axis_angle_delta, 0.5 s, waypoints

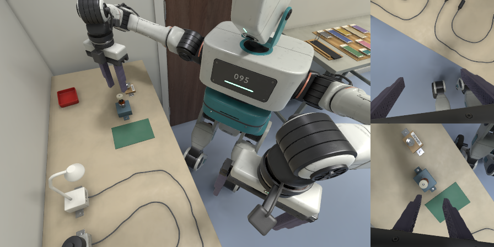R 312 -402 177, 1 1 -100, -10 100 1, 48. L 485 151 215, 0 0 -100, 0 -100 0, 128. Base. Camera 658 76 654, -54 -29 -79, -51 86 4

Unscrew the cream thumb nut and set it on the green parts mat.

right position: -0.9 -1.5 -2.2; rotation: -0.02 0.03 -1.00 12.3
left position: 0.0 0.0 0.0
base: 0.0 0.0 0.0
